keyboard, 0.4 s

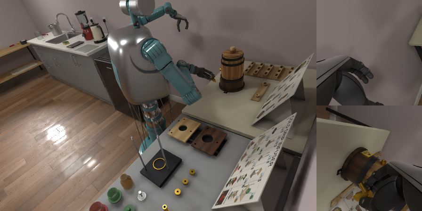R 223 675 1098, 71 39 -59, 56 20 81, 11, tips 15 34 124, 24 60 126, 6 60 125. L 116 495 1696, 0 100 1, -90 0 -43, 56, tips 15 -11 125, 24 -82 126, 6 -82 126. Base. Camera 1575, -13 60 79, 98 21 0

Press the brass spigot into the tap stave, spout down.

R> d1 f9 w79 k14 q2 l16 x11
